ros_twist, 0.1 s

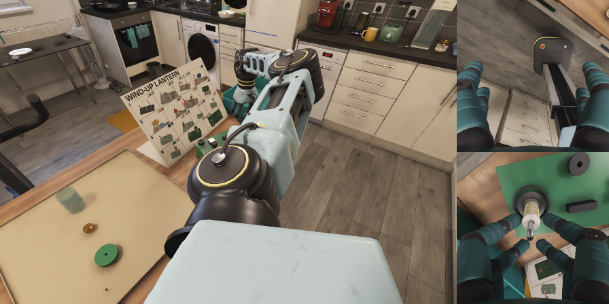R 83 -772 143, 0 0 -100, 86 51 0, 24, tips 19 -21 130, 19 20 130, -19 12 131, -19 -12 131. L 328 226 344, 0 0 -100, 0 -100 0, 112, tips 19 66 131, 19 -66 131, -19 -66 131, -19 66 131. Base. Head -83 44. Camera 61 -83 622, 9 -71 -69, -99 -12 0

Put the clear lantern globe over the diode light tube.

right_twist: {linear: {x: 0.000, y: 0.000, z: 0.000}, angular: {x: 0.00, y: 0.00, z: 0.00}}
right_gripper: {position: 0.028}
right_thumb: {thumb_x: 0.000, thumb_y: 0.036, thumb_z: 0.000}
right_index: {index_x: 0.000, index_y: 0.000, index_z: 0.000}
right_middle: {middle_x: 0.000, middle_y: 0.000, middle_z: 0.000}
right_ring: {ring_x: 0.000, ring_y: 0.000, ring_z: 0.000}
left_twist: {linear: {x: 0.000, y: 0.000, z: 0.000}, angular: {x: 0.00, y: 0.00, z: 0.00}}
left_gripper: {position: 0.112}
left_thumb: {thumb_x: 0.000, thumb_y: 0.000, thumb_z: 0.000}
left_index: {index_x: 0.000, index_y: 0.000, index_z: 0.000}
left_middle: {middle_x: 0.000, middle_y: 0.000, middle_z: 0.000}
left_ring: {ring_x: 0.000, ring_y: 0.000, ring_z: 0.000}
cmd_vel: {linear: {x: 0.000, y: 0.000}, angular: {z: 0.00}}
head: {pan: 0.00, tilt: 0.00}
